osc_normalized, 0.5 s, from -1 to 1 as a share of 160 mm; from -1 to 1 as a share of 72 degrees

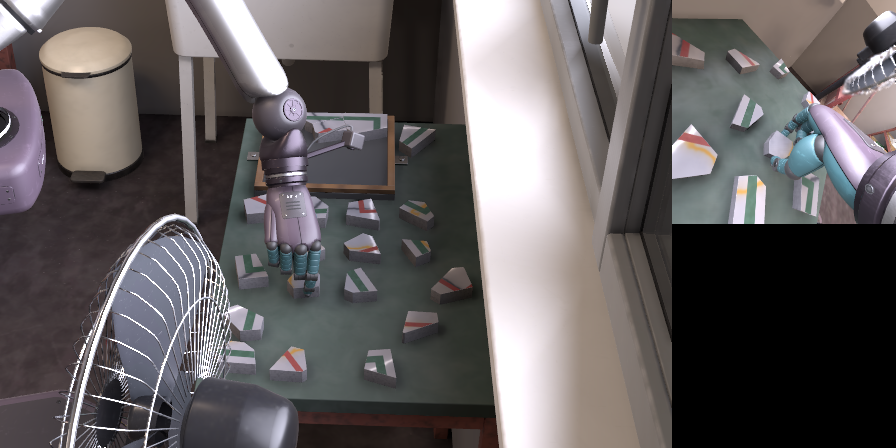R 495 -175 23, 0 -2 -100, -6 -100 2, 21, tips 15 21 124, 15 70 125, 6 43 67, -9 40 59, -21 40 53. Base. Camera 235 -1382 1052, 20 77 -60, 97 -24 1

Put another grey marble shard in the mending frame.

[0.010, 0.043, 0.214, 0.000, 0.000, 0.007, 0.88, 0.000, 0.000, 0.000, 0.000, 0.000, 0.000, 0.000, 0.007, -0.016, -0.003, 0.005, -0.006, -0.003, 0.003, -0.006, 0.000, 0.000, 0.000]
